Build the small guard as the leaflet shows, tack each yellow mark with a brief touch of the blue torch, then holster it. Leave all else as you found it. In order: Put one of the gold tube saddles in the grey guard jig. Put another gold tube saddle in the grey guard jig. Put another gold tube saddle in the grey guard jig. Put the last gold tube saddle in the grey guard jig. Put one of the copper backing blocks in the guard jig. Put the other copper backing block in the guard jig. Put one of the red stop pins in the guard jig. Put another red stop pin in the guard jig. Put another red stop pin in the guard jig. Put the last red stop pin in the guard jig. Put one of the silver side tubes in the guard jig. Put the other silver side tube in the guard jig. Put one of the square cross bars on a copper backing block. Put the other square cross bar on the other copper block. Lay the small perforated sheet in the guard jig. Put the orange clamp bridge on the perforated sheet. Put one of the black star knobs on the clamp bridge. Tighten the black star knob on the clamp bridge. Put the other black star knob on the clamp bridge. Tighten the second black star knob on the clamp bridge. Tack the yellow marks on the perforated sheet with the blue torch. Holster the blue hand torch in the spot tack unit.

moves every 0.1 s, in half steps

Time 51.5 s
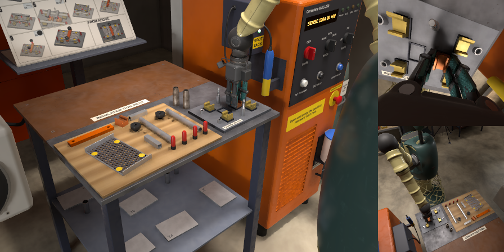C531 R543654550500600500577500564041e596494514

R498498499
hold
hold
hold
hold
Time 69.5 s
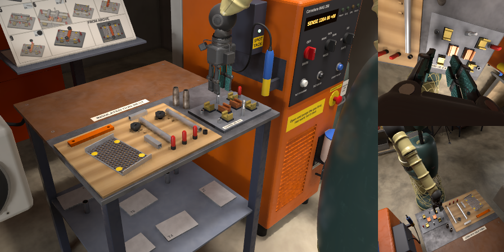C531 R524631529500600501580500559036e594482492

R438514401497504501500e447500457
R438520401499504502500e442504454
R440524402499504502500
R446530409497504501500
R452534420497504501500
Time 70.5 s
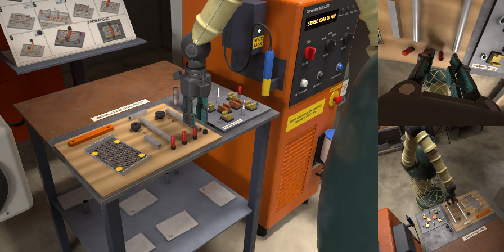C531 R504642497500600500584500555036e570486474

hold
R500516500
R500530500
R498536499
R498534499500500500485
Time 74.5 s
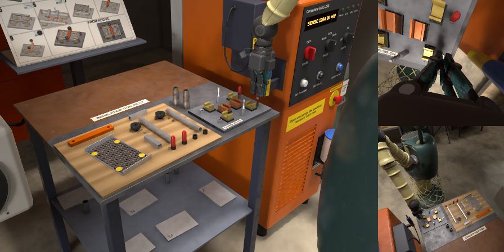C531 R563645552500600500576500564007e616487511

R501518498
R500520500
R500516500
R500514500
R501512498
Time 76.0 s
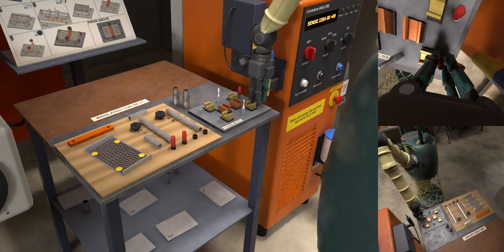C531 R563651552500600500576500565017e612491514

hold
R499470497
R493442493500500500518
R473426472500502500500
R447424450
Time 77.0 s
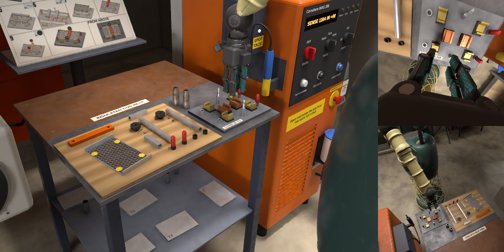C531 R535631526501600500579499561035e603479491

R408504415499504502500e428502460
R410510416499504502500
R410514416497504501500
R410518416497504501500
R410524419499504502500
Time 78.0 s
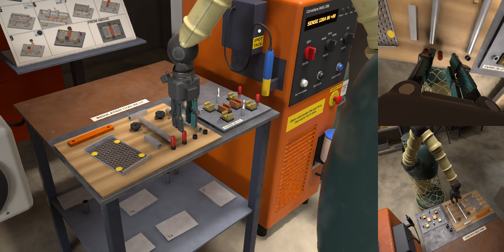C531 R496642489501600500583499555035e564488468

hold
hold
hold
R499516502
R499530502
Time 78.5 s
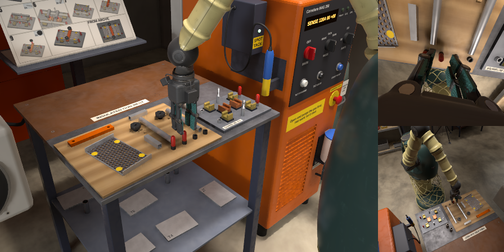C531 R495645489501600500583500555035e563489469

R500536500
R500534500500500500486
R501528498
R500518500
R500508500
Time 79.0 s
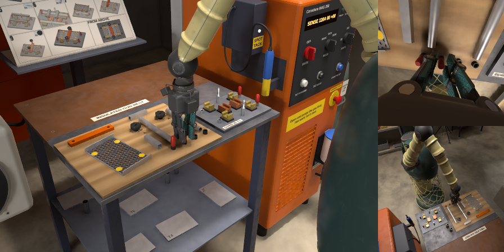C531 R495652489501600500583500555021e557493471

hold
hold
R500500500500500500479
hold
hold
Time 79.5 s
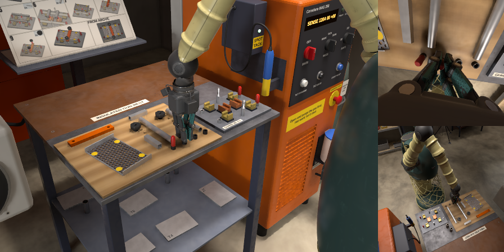C531 R495652489501600500583500555008e557493471

hold
hold
hold
R502474501e521486504
R503452509
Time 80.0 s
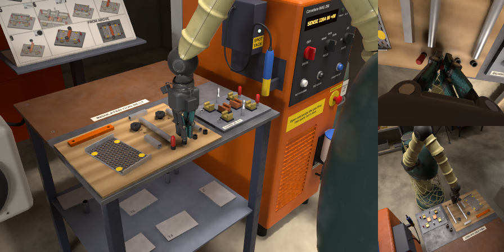C531 R495649490501600500583500555007e559492471

R514448543499498502500
R526458580500494500500
R531472605500492500500
R535486610500492500500
R534496607501494498500
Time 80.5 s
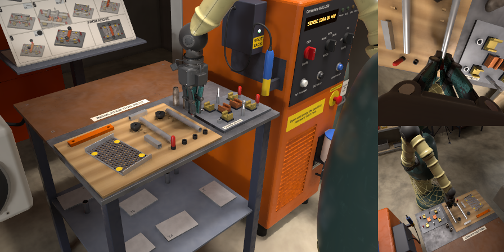C531 R503640514500600499580501560007e573488485

R533502606503494499500
R532510600503494499500
R528514588502494501500
R521518562500494500500e514520548
R511518534e503516531
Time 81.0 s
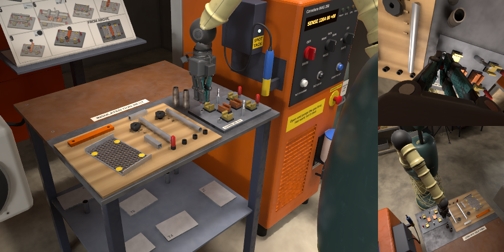C531 R511644537500600499577501564007e580493502

R504512515e497508512
R501502503503500499500e497502501
Re499500497
hold
R500502500
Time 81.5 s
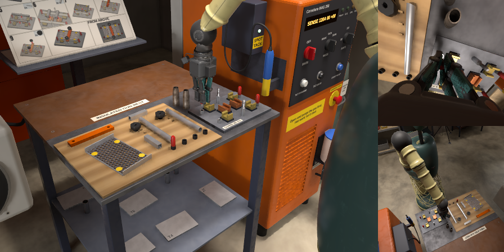C531 R511645538500600500576500564007e579494503

R500512500
R501520498
R499520497
R499516497
R501514498
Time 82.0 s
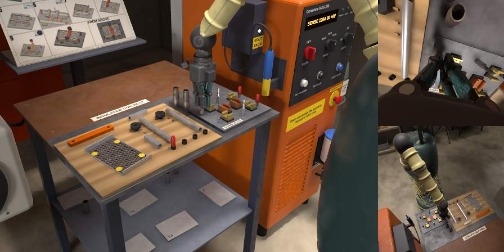C531 R511649538500600500576500564007e577497504

R500512500
R501512498
R501510498
hold
R501502498
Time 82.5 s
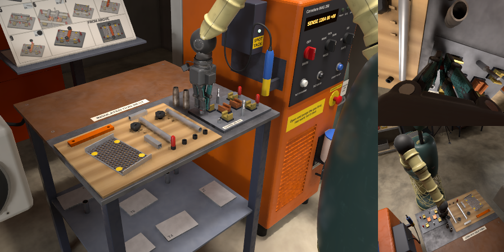C531 R511652538500600500576500564007e575498505

hold
hold
R501500498500500500514
R501500498500500500510
hold
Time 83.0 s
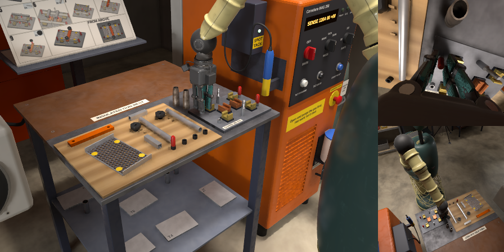C531 R511652538500600500576500564017e575498505

hold
hold
hold
hold
R499474497
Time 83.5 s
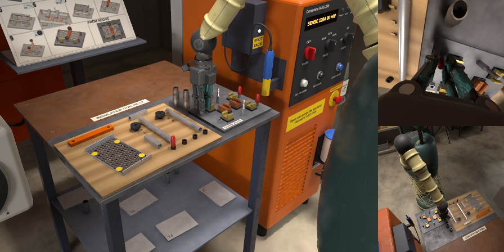C531 R511651538500600500577500564017e575498505

R497450491500500500519
R485438461500502500500
R472442431500504500500
R459456410500506500500
R454472400500506500500
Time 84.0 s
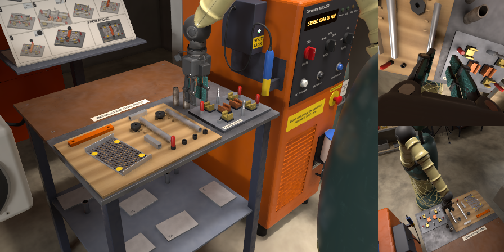C531 R504637522500600500579500562036e577489492

R455488398498506499500
R456496396498506499500
R454502395500506500500e463498440
R454508395499506502500e463502444
R459516406497506501500e461506447
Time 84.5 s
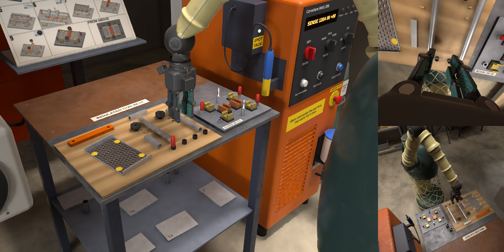C531 R492637493500600500582500557036e567487473

R463522418e462510453
R474524442500502500500e469512470
R486522467500502500500e477512487
R494514487e489506498
Re498502503
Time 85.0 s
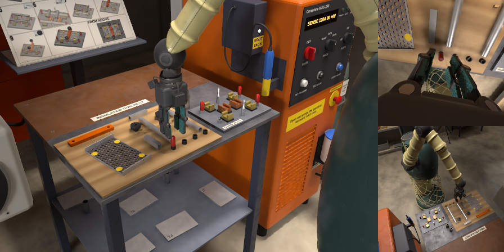C531 R487643482501600500583499555036e559490464

hold
R501498498
hold
hold
R500514500
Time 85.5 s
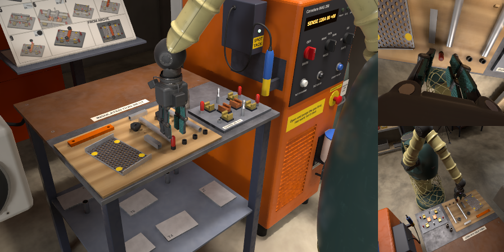C531 R487643482500600500583500555036e559490465

R500530500
R500536500
R500536500500502500485
R500526500
R500516500
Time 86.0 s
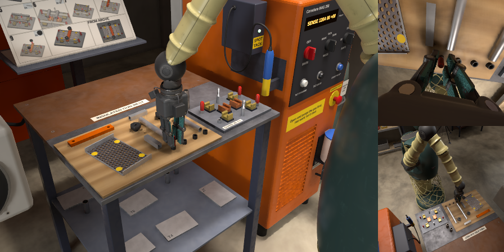C531 R487651482501600500584499555021e553494466

R500508500
hold
hold
R499500497500498500479
hold
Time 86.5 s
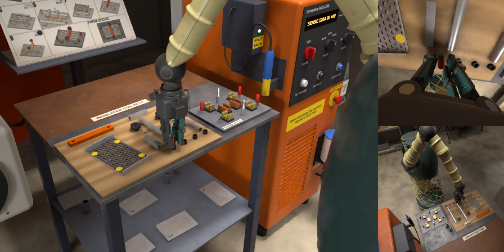C531 R487652482501600500583500555008e553495466

hold
hold
hold
hold
hold
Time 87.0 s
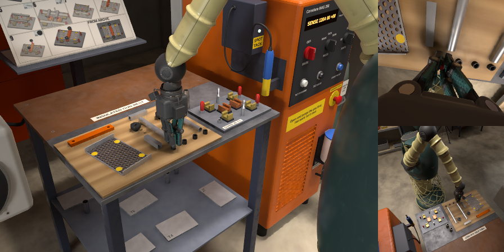C531 R487652482501600500583499555007e552495466

hold
R503474502
R511448509
R539444535499498502500
R567458566500494500500
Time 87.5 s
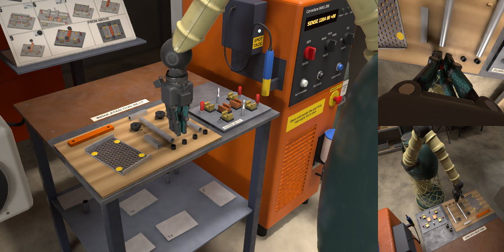C531 R493643487500600500582500557007e561490467

R580474582500492500500
R583486584500494500500
R584496583501494498500
R584502583501492498500
R579510579501494498500
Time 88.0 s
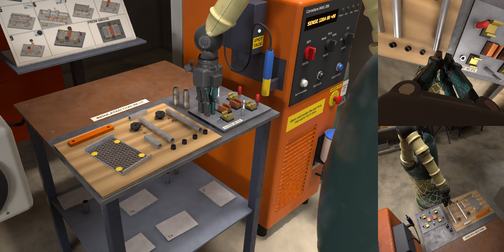C531 R515640510499600499578501562007e579485483

R572516572501494498500e542504552
R551520550e524508543
R531520530501498498500
R513514513
hold
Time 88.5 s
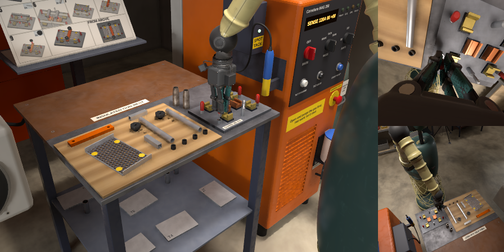C531 R526645520500600499577500564007e586486494

hold
hold
R500510500
R501522498
R500522500
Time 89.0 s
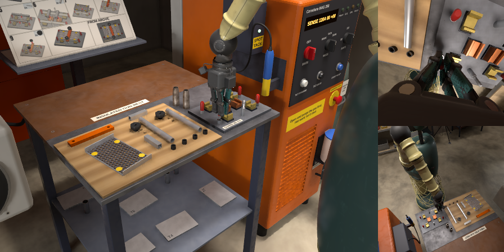C531 R526648520500600499577500564007e584487494

R500514500
R501512498
R501514498
R500514500
R500510500
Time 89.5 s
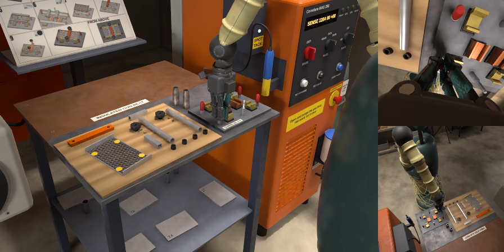C531 R526651521500600499577500564007e581489496

hold
hold
R501502498500500500514
R501500498500500500510
hold
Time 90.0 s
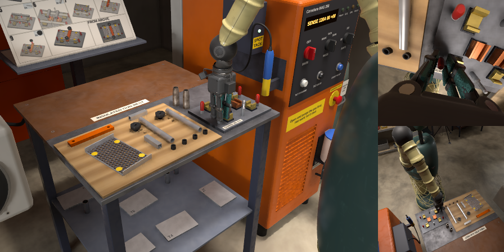C531 R526652520500600500577500564017e580489496

R500498500
hold
hold
hold
hold
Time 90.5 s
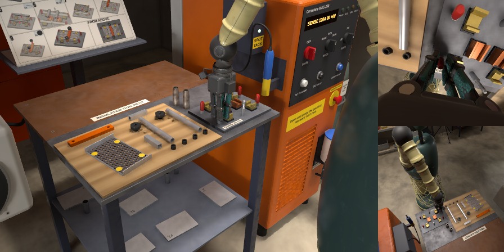C531 R526651521500600500577500564017e580489496

R498478499
R494454498498500499522
R473440494494498494500
R447442489488498489500
R422468487484500484500
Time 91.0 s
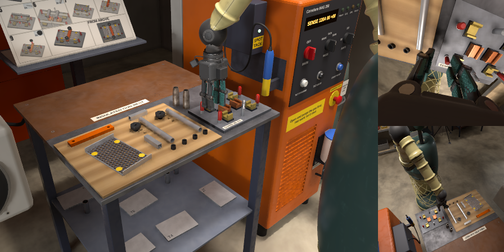C531 R518639519505600493576500565039e585487494

R412498485481500482500
R418524486481498485500
R436538488485498490500
R460540492490500493500
R482534495495500497500
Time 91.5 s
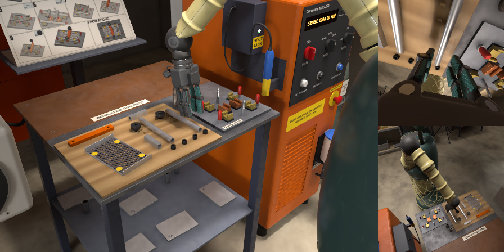C531 R500646516517597481575500566039e568500502

R494520498
R498506499
hold
hold
R500510500
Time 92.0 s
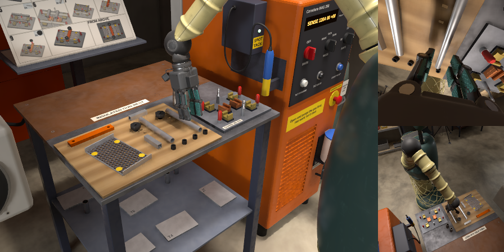C531 R500648516517597480575500566039e566502503

R500520500
R500524500
R498522499500500500491
R499518497
R501512498e499508509
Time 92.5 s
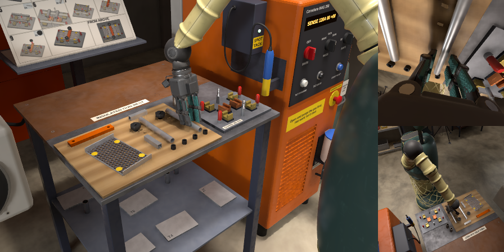C531 R500654515517597480575500566030e563505504

R500506500
hold
hold
R501498498500500500469
hold
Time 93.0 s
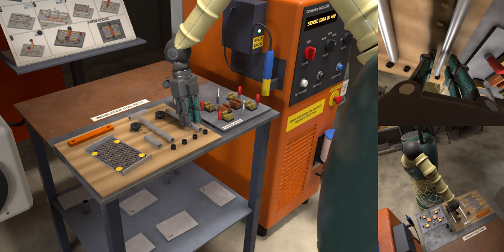C531 R500654516517597480575500566025e564506505

R500500500
hold
hold
hold
R502474501500498500500
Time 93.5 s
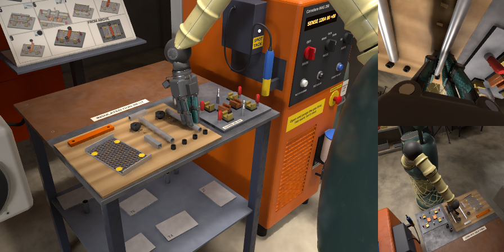C531 R500654516517596480575500566017e564506505

R506448506500492500500
R518432519500474500500
R530432534500458500500
R538444547500450500500
R546458554501446498500
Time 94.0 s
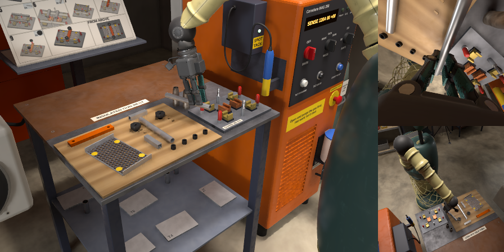C531 R507638524522597486549501587017e576498506

R549466557501444498500
R549474557501444498500e555494529
R551482558503444499500
R551490560503444499500
R551492560500444500500
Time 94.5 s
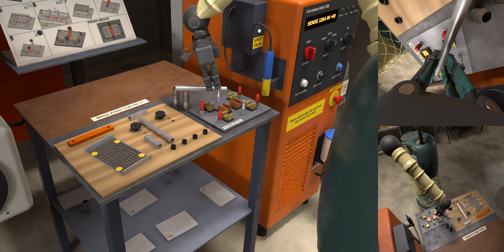C531 R521632541526597500498501600017e591497514

R552496559500444500500
R552504559503444499500
R548510558503444499500e556510535
R541516551501446498500e555516539
R538522544500450500500e547516531
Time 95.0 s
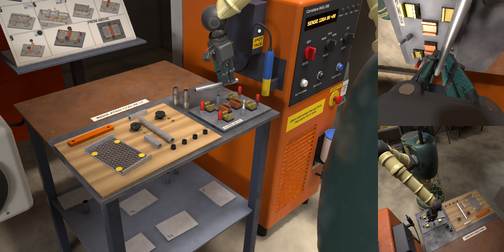C531 R534635557522597513447501585017e607499524

R526526529502464501500e529514522
R513524513502478501500e512512515
R505516503500490500500
hold
R500498500
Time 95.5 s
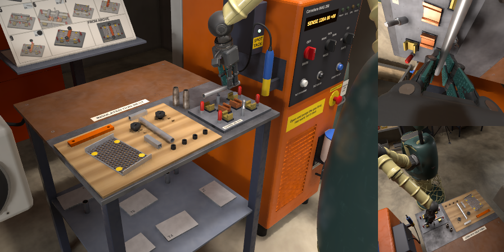C531 R537639560520597516436501576017e611502528

hold
R498500499
R500508500
R503516499
R503520499
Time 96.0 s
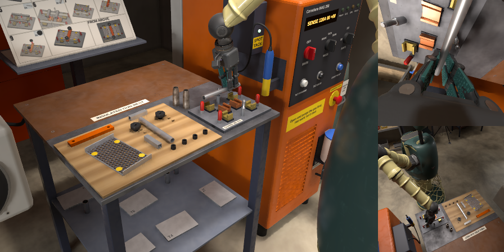C531 R537642560520597516436501577017e610503528

R500520500
R498522499
R499526497
R501524498
R501518498
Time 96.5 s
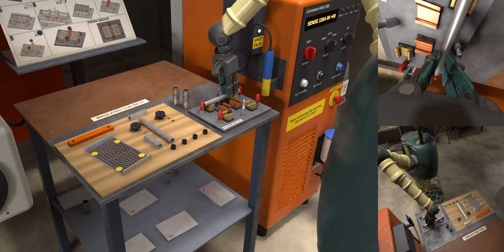C531 R537649560520597516436501577017e606505530

R499514497
R498510499
hold
hold
R501500498500500500514
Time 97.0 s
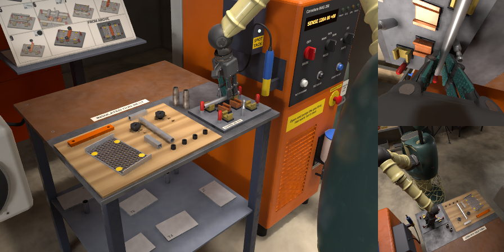C531 R537650560520597516436500577017e605506530

R501498498500500500510
hold
R500498500
hold
hold
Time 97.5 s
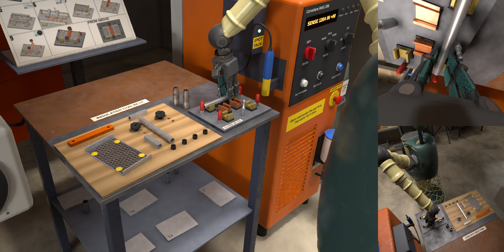C531 R537650560520597516436500577027e605506530

hold
hold
R498472499e521492497
R495444497499502502497e534482492
R479428484497516505500e530476484
